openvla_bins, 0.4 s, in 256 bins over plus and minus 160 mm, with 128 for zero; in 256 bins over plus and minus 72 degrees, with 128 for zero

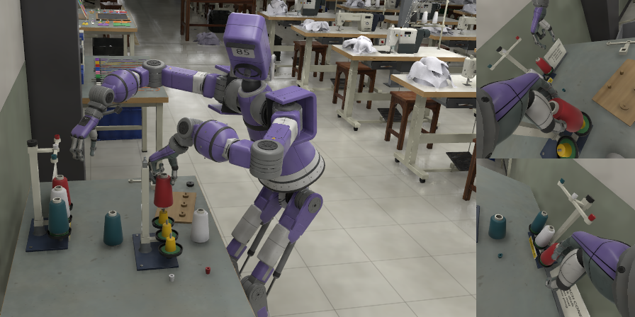R -543 -12 2008, -5 93 37, -51 29 -81, 42, tips 15 18 124, 23 75 126, 7 75 125, -10 40 66. L -248 71 1862, -3 94 35, 96 13 -25, 43, tips 15 -15 124, 24 -74 125, 7 -74 125, -10 -43 56. Base. Camera 985, 6 -93 -37

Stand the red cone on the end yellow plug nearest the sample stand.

128 128 128 128 128 128 112 128 128 128 128 128 128 128 128 128 128 128 128 126 154 139 128 128 128 77 128 128 128 128 128 128 128 128 128 128 128 128 128 128 128
